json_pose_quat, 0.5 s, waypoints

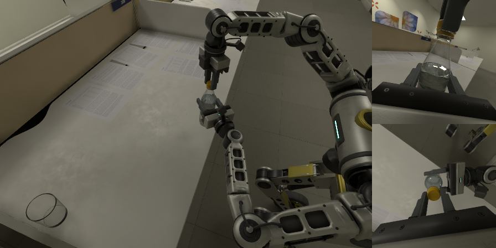R 529 -59 1001, 0 -1 -100, -74 68 -1, 31. L 540 -74 908, 67 -74 7, -74 -67 1, 56. Camera 420 523 1442, 21 -63 -75, -94 -34 1
{"right": {"position": [0.529, -0.059, 1.001], "rotation": [0.001, 0.402, -0.916, 0.004], "gripper": 0.031}, "left": {"position": [0.540, -0.074, 0.908], "rotation": [0.299, 0.624, -0.276, 0.667], "gripper": 0.056}}

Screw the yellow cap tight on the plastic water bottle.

{"right": {"position": [0.528, -0.059, 1.001], "rotation": [0.002, 0.403, -0.915, 0.004], "gripper": 0.042}, "left": {"position": [0.539, -0.075, 0.909], "rotation": [0.302, 0.626, -0.273, 0.666], "gripper": 0.050}}
